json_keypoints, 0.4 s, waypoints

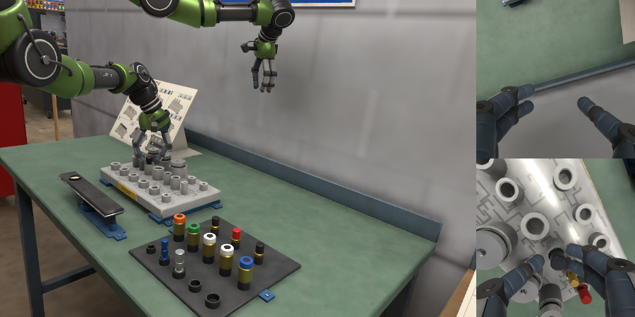R 395 215 90, -10 1 -100, -99 -7 10, 27, tips 0 -22 146, 12 21 147, -12 22 146. L 744 302 312, 0 0 -100, -17 99 0, 53, tips 0 36 146, 12 -34 147, -12 -34 147. Base. Camera 400 -798 440, 24 92 -32, 97 -22 9
{"right": {"points": [406.9, 214.6, 209.8, 418.9, 217.0, 88.1, 371.9, 213.8, 92.6], "thumb": [0.0, -22.5, 145.9], "index": [11.5, 21.4, 146.8], "middle": [-11.5, 22.5, 146.5]}, "left": {"points": [743.8, 302.8, 432.0, 737.7, 338.1, 311.8, 750.0, 266.3, 312.2], "thumb": [0.0, 35.7, 145.5], "index": [11.5, -34.0, 146.6], "middle": [-11.5, -34.5, 146.6]}, "base": [0.0, 0.0, 0.000]}

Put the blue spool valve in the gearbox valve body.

{"right": {"points": [406.6, 192.4, 230.9, 420.6, 194.4, 109.4, 374.1, 191.6, 113.1], "thumb": [0.0, -22.3, 145.9], "index": [11.5, 21.6, 146.7], "middle": [-11.5, 22.2, 146.5]}, "left": {"points": [743.9, 302.8, 431.9, 737.8, 338.6, 311.7, 750.1, 266.0, 312.0], "thumb": [0.0, 36.6, 145.5], "middle": [-11.5, -35.4, 146.7]}, "base": [0.1, 0.0, 0.000]}
